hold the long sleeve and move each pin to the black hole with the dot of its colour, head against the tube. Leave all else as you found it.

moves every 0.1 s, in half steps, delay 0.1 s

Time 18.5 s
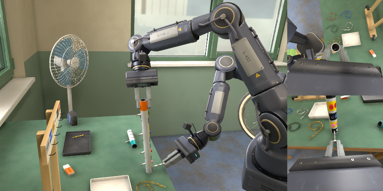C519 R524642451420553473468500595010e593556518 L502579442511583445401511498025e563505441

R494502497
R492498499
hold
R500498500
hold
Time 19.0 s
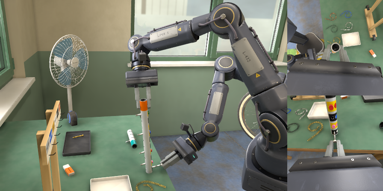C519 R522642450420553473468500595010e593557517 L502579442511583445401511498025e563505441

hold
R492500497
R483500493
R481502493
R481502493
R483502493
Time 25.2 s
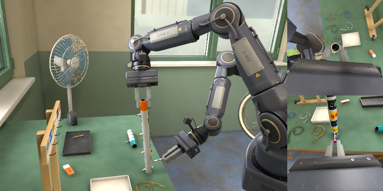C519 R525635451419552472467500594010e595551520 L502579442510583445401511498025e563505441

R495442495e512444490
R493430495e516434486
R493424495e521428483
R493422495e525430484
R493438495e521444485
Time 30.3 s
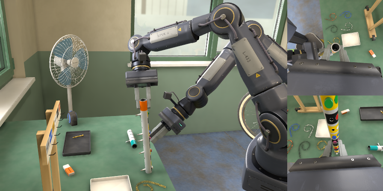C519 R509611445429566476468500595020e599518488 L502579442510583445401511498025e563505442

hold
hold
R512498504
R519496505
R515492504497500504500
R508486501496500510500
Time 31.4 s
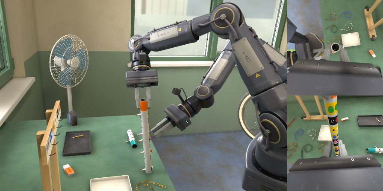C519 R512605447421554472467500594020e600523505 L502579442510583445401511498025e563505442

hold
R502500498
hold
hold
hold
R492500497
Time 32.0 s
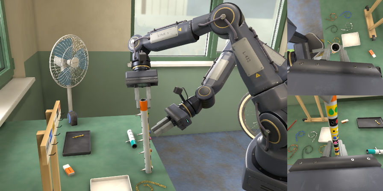C519 R512604446420552472467500594020e601525508 L502579442510583445401511498025e563505442

R485500494
R485500492
R489500494
R494500499
hold
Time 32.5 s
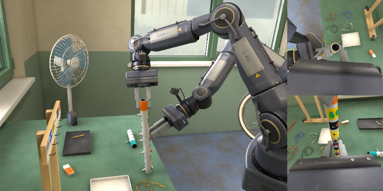C519 R509605445420553472467500594020e599526506 L502579442510583445401511498025e563505442

hold
R502500500502500502480
hold
R500500498500500500500
R500498498
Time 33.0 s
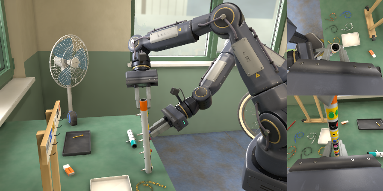C519 R509605445419552472467499594016e599526506 L502579442510583445401511498025e563505442

hold
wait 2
R506498501
R510498502
R515496504e507492505
R517496505
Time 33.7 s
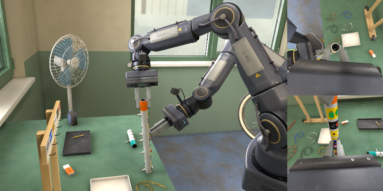C519 R510605446419552472467500594009e600525506 L502579442510583445401511498025e563505442

R519496505
R519496505
R519496505
R521496505
R527496506
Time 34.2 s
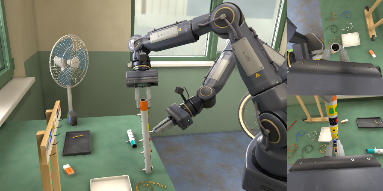C519 R514604447419552472467500594009e601524508 L502579442510583445401511498025e563505442

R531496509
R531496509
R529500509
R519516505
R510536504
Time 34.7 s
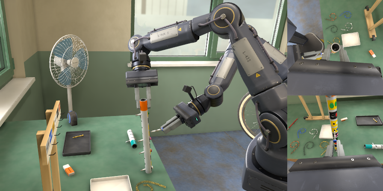C519 R521603450419552472467500594009e605522513 L502579442510583445401511498025e563505442

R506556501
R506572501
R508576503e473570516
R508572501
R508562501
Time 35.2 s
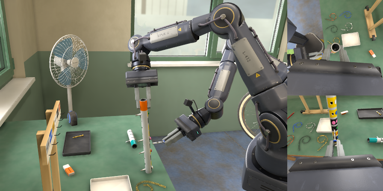C519 R523619451419552472467500594009e599536518 L502579442510583445401511498025e563505442

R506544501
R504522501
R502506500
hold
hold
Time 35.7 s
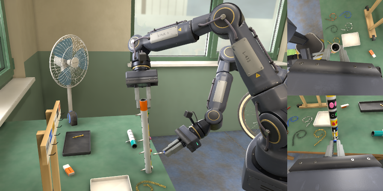C519 R524629451419552472467500594009e597546520 L502579442510583445401511498025e563505442

R502500500504500490500
R502500498507500481500
R503498496504500485500
R502498498
hold
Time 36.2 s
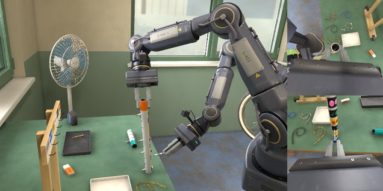C519 R525629451424560474467500594009e596539514 L502579442510583445401511498025e563505442

hold
R494496497
R486496496
R488500496
R493506495
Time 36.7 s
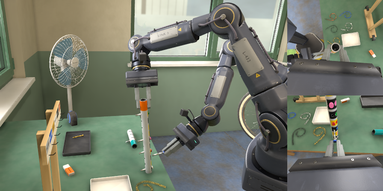C519 R523629450425560474467500594009e596538513 L502579442510583445401511498025e563505442

R494504497
R494500497
R496498497
hold
hold
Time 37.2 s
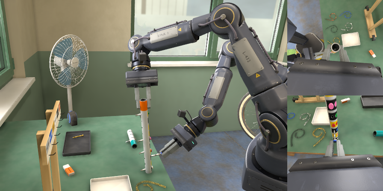C519 R521629450425560474467500594009e595539512 L502579442510583445401511498025e563505442

R492500497
R483500493
R479500493
R481502493
R483502493
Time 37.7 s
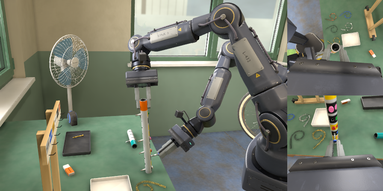C519 R518630449425560474467500594009e594540510 L502579442510583445401511498025e563505442

R483502493
R483500493
R481500493
R481500493
R481500493500500502511
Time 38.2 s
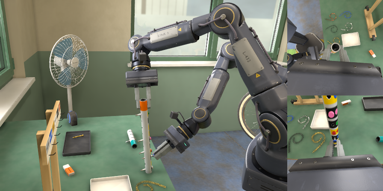C519 R514630447425561474467500594009e592541507 L502579442510583445401511498025e563505442

R486500496
hold
hold
hold
hold
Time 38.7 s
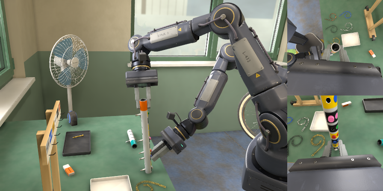C519 R511631446424560474467500594020e591542506 L502579442510583445401511498025e563505442

R512498502
R521494505
R517486505499500504500e508494515
R510476502498500510500e509500520
R504470501496500514500e510506526
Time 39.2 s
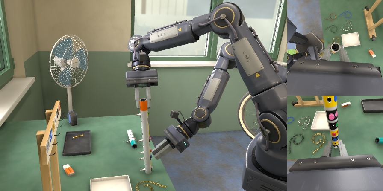C519 R514628447423558473467500594020e592541508 L502579442510583445401511498025e563505442

R504470501496500514500e510508526
R502478498e507502517
Re503504509
hold
hold
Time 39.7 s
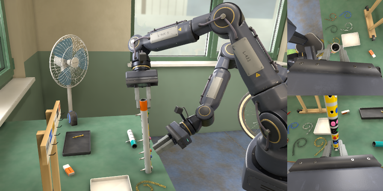C519 R514623447419552472467499594020e594542513 L502579442510583445401511498025e563505442

R492502497
R485504494
R483502493498500500500
R489500494
R494500497
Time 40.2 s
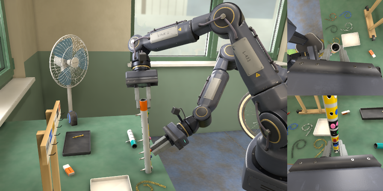C519 R511624446419552472467500594020e593543512 L502579442510583445401511498025e563505442

hold
hold
R502498500500500500480
hold
hold
hold
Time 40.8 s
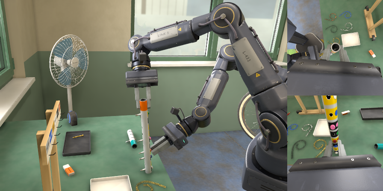C519 R511624446420552472467500594010e593543511 L502579442510583445401511498025e563505442

hold
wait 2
R506498501
R510498504
R514498504
R517496505
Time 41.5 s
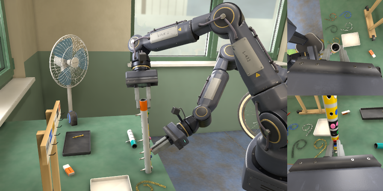C519 R512624446419552472467500594009e593543512 L502579442510583445401511498025e563505442

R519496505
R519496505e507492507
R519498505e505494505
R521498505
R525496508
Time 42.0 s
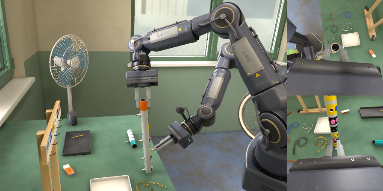C519 R516623448419552472467500594009e595542514 L502579442510583445401511498025e563505442

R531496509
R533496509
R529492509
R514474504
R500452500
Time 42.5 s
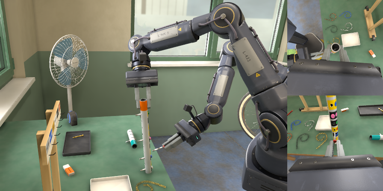C519 R524622451419552472467500594009e598540518 L502579442510583445401511498025e563505442

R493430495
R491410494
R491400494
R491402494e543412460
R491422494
